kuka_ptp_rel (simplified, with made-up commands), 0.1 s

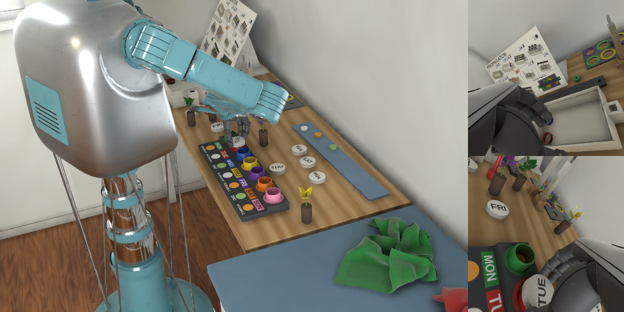R joints 53 36 -96 111 10 -66 82, 391 -99 61, -1 0 -100, 97 22 -1, 48, tips 14 14 124, 21 77 125, 4 77 125. L joints 19 57 -8 112 45 -77 28, 472 400 243, 0 0 -100, -100 -8 0, 47, tips 15 -16 125, 21 -78 126, 4 -78 126. Torso joints 413. Base. Camera -688 -1311 983, 56 64 -52, 72 -69 -8

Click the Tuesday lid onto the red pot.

R: PTP_REL {A1 0.22, A2 0.15, A3 0.15, A4 0.53, A5 0.31, A6 -0.38, A7 -0.15}
R: GRIP(54.8)
R: SET_thumb({thumb_x 0.0, thumb_y -1.0, thumb_z 0.0})
R: SET_index({index_x 0.0, index_y 1.0, index_z 0.0})
L: GRIP(47.0)
